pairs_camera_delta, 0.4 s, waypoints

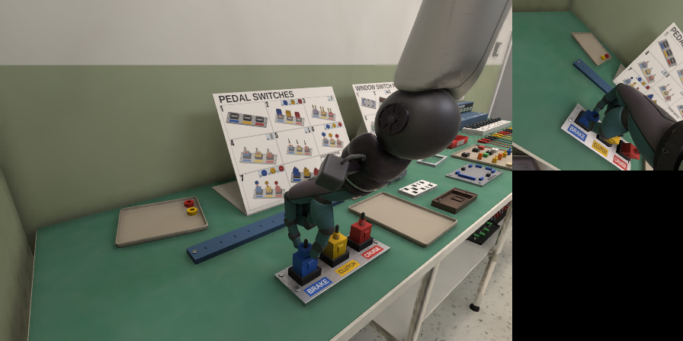R 77 116 426, 0 93 36, -66 -27 70, 10, tips 15 29 125, 16 61 126, 6 45 70, -10 42 62, -21 41 55. Base. Camera 330, 0 -93 -36

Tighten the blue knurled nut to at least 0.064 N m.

position x=+0 y=+0 z=+0 grip=+6 thumb thumb_x=-4 thumb_y=-4 thumb_z=-1 index index_x=+4 index_y=+4 index_z=-1 middle middle_x=+0 middle_y=+0 middle_z=-1 ring ring_x=+0 ring_y=+0 ring_z=+0 little little_x=+0 little_y=+0 little_z=+0
